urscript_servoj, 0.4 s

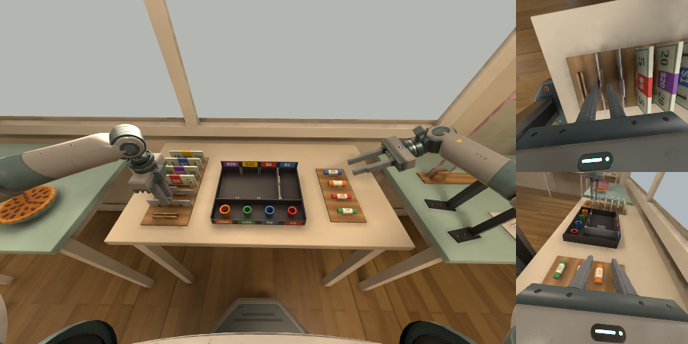R joints 60 65 -64 77 -41 78 -89, 600 -365 121, 1 87 -50, 100 -1 0, 44. L joints 74 63 -80 121 82 -90 -33, 498 337 56, 0 0 -100, 100 -2 0, 22. Torso joints 681. Base. Head 0 47. Camera 135 0 586, 68 0 -73, 0 -100 0
servoj([1.0498, 1.1316, -1.1235, 1.3458, -0.7173, 1.3699, -1.5502]) # right
rq_move(167) # right
servoj([1.2971, 1.0943, -1.4010, 2.1136, 1.4250, -1.5698, -0.5825]) # left
rq_move(211) # left
set_torso([0.681])
set_base([0.000, 0.000, 0.0000])
set_head([0.0016, 0.8136])

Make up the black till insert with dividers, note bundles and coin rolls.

servoj([1.2900, 1.0940, -1.4034, 2.1123, 1.4168, -1.5629, -0.5835]) # left
set_base([0.000, 0.000, 0.0002])
